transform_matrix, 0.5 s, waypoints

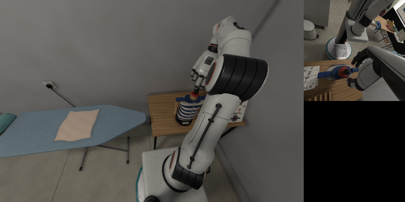R 504 -246 482, 23 -12 -97, -74 62 -25, 58, tips 21 27 176, 34 106 178, 9 106 178, -14 57 94, -30 56 84. Base. Camera 19 145 921, 64 -8 -77, -13 -99 0
matrix: -0.630 -0.741 0.232 0.504 -0.775 0.621 -0.117 -0.246 -0.058 -0.254 -0.966 0.482; gripper: 0.058; thumb: 0.021 0.027 0.176; index: 0.034 0.106 0.178; middle: 0.009 0.106 0.178; ring: -0.014 0.057 0.094; little: -0.030 0.056 0.084
base: 0.000 0.000 0.000

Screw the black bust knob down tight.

matrix: -0.630 -0.742 0.232 0.444 -0.775 0.622 -0.116 -0.186 -0.059 -0.252 -0.966 0.511; gripper: 0.119; thumb: 0.021 -0.007 0.176; index: 0.034 0.137 0.178; middle: 0.009 0.139 0.178; ring: -0.014 0.058 0.093
